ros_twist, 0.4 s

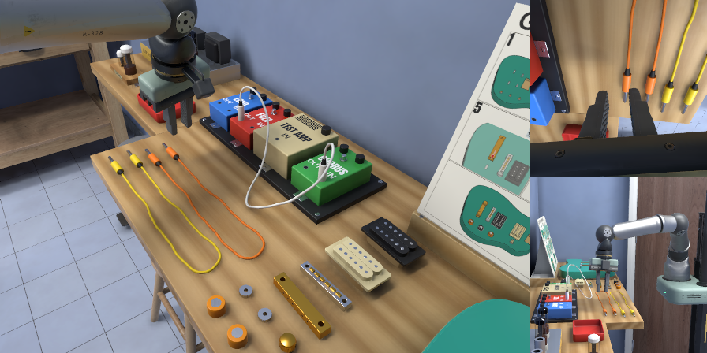R 513 492 91, 6 27 -96, -99 -14 -10, 22. Camera 266 -128 458, 46 65 -60, 82 -58 0

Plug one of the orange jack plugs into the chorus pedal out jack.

twist: {linear: {x: -0.018, y: 0.024, z: -0.088}, angular: {x: 0.30, y: 0.23, z: -0.22}}
gripper: {position: 0.022}
